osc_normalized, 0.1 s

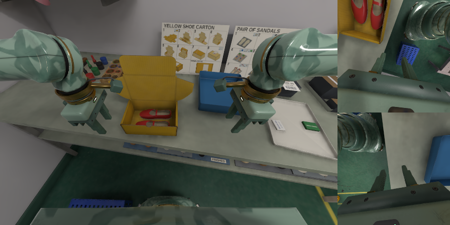R 364 -205 184, -1 0 -100, 100 0 -1, 44. L 361 205 183, -1 -1 -100, -100 0 1, 44. Base. Head 0 52. Camera 162 1 495, 61 0 -79, 0 -100 0

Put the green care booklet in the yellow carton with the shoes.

[0.000, 0.000, 0.000, 0.000, 0.000, 0.000, 0.19, 0.000, 0.000, 0.000, 0.000, 0.000, 0.000, 0.20, -0.003, -0.089, -0.008, 0.000, 0.000]
